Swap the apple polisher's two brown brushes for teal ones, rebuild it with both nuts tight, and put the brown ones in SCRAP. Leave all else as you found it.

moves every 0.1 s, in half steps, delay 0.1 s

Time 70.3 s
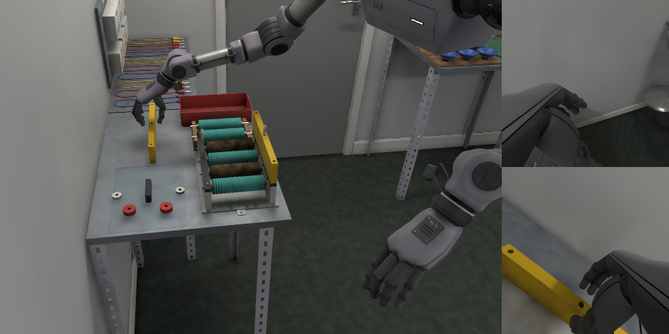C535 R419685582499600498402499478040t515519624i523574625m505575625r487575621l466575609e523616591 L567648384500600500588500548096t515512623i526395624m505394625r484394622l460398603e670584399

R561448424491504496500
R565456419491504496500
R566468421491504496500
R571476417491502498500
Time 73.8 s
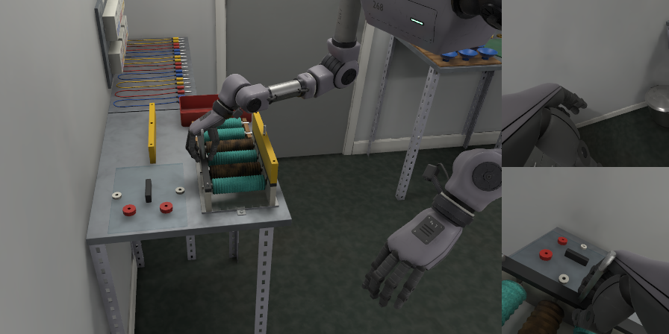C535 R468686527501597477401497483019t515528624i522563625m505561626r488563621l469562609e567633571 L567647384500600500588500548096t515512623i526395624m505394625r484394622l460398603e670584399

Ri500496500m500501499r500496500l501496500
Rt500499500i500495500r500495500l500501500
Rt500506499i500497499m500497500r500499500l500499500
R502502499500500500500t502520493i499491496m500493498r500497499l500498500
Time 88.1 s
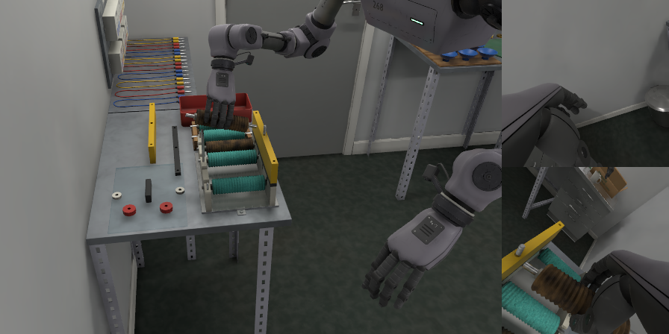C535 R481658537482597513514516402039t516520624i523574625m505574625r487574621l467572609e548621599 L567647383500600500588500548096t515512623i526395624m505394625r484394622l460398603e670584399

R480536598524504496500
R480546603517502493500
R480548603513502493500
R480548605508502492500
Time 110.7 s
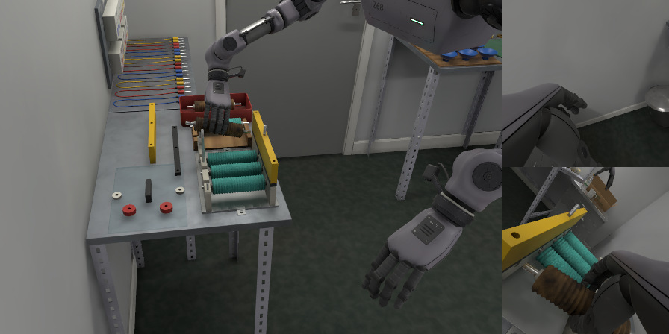C535 R477676561486599492520495402039t515519624i523573626m505573625r487573622l467571610e540596624 L567648384500600500588500548096t515512623i526395624m505394625r484394622l460398603e670584399

R481508602527506493500
R482510604523504492500
R482510606516504492500
R485512607512502491500
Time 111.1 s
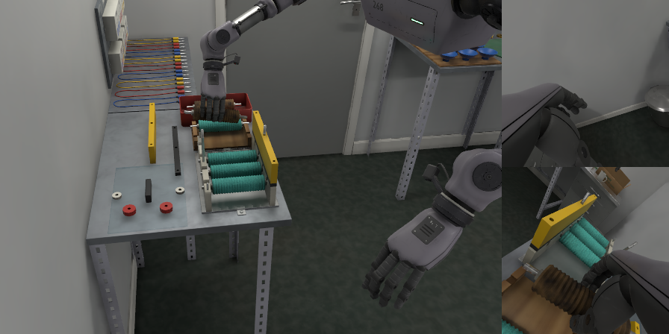C535 R473678582491599508517509402039t515519624i523573626m505573625r487573622l467571610e536587627 L567647384500600500588500548096t515512623i526395624m505394625r484394622l460398603e670584399

R487510607508502490500
R487508607508500490500
R487508607508500490500
R487510607506500490500
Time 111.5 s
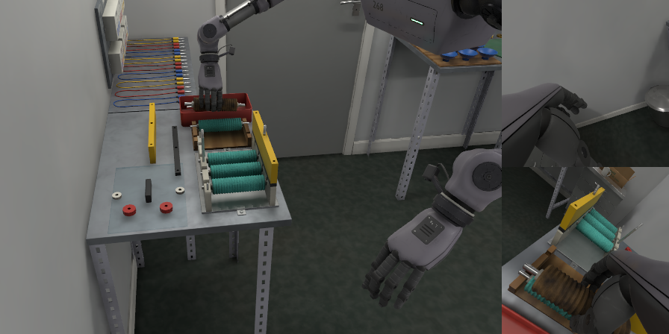C535 R471680604498599513517513402039t515519624i523573626m505573625r487573622l467571610e532585627 L567647384500600500588500548096t515512623i526395624m505394625r484394622l460398603e670584399

R489510598506500490500
R491508583506500492500
R494506562504500493500
R494504541
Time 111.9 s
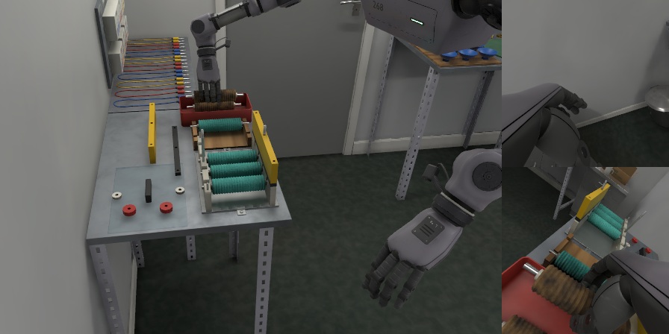C535 R470682622504599515518514403039t515519624i523573626m505573625r487573622l467571610e528591621 L567647384500600500588500548096t515512623i526395624m505394625r484394622l460398603e670584399

R497502519
hold
R500498500502500499500
hold
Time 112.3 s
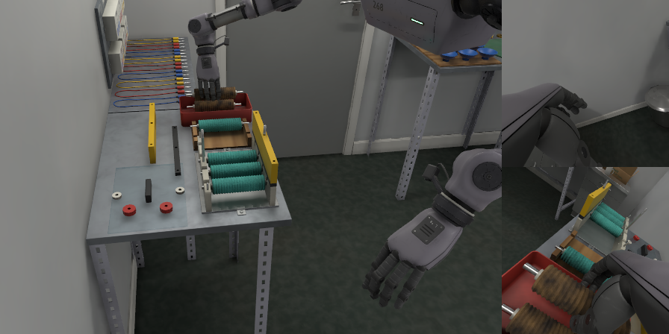C535 R470682624505599516518515403039t515519624i523573626m505573625r487573622l467571610e526592620 L567647384500600500588500548096t515512623i526395624m505394625r484394622l460398603e670584399

R498498501
hold
Rl499498500
R501500502502500499500l499498500
R499502513506500500500l499498500
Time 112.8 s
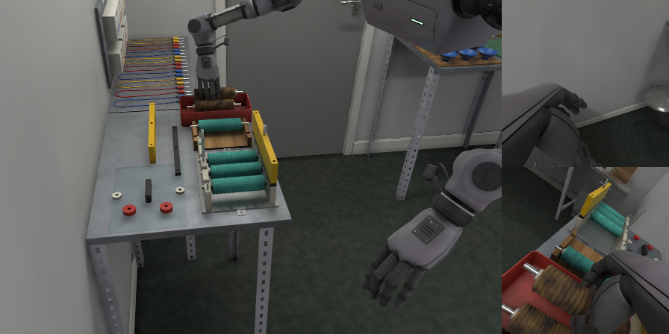C535 R469682625505598517518515403039t515519624i523573626m505573625r487573622l467571610e526592620 L567647384500600500588500548096t515512623i526395624m505394625r484394622l460398603e670584399

R497510519511498501500l499498500
R496530518509498502500l499498500
R498550509l499498500
R500550500l499498500
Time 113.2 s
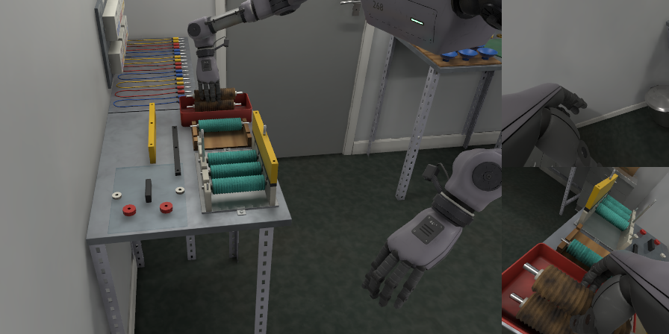C535 R469688628504598522518521404039t515519624i523573626m505573625r487573622l467570610e524597614 L567647384500600500588500548096t515512623i526395624m505394625r484394622l460398603e670584399

R499536498l499498500
R498518501l499498500
Rl499498500
Rl499498500
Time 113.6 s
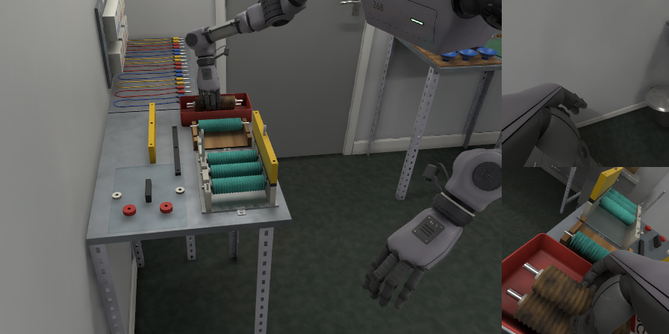C535 R469693628504598522518520404039t515519624i523573626m505573625r487573622l467570610e521601609 L567647384500600500588500548096t515512623i526395624m505394625r484394622l460398603e670584399

Rl499498500
R499500502t501518496i499490498m500494499r500497499l499499500
Rt500505500i500497500m500498500r500499500
Rt500499500i500501500m500501500r500501500l500501500
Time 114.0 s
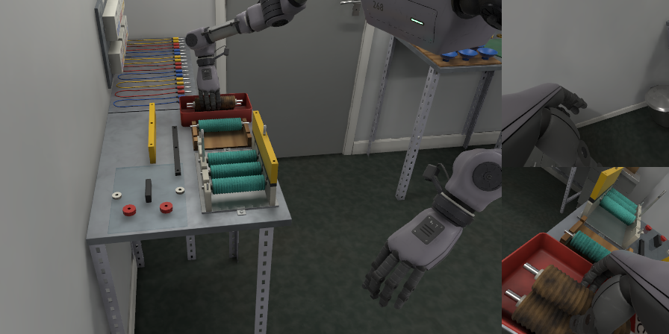C535 R469693628504598522518521404040t515518625i523573626m505573626r487573622l467570610e520601608 L567647384500600500588500548096t515512623i526395624m505394625r484394622l460398603e670584399

R500498500
Ri500501500m500501500r500502500l500502500
Rt500499500i500501500m500501500
Rt500497500i500503500m500502500r500503500l499504500
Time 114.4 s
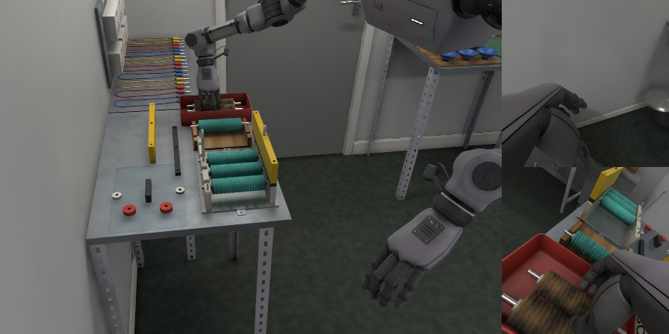C535 R469693628504597522519521404042t515518625i523575626m505575626r487575622l467572610e521601609 L567647384500600500588500548096t515512623i526395624m505394625r484394622l460398603e670584399

Rt500498500i500502500r500502500l499505500
hold
Rt500501500
hold
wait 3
